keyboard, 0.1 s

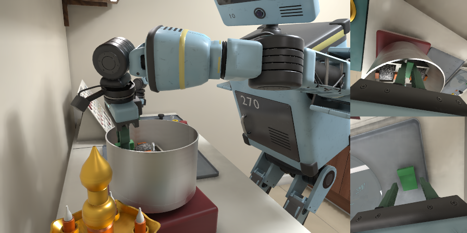R -228 445 1488, -10 99 -3, -29 0 96, 58. L -117 233 547, 0 98 22, -45 -20 87, 15. Base. Camera 1261, 1 28 96, 100 -2 0

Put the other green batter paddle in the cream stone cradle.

R> f4 L> f1 k1 x14
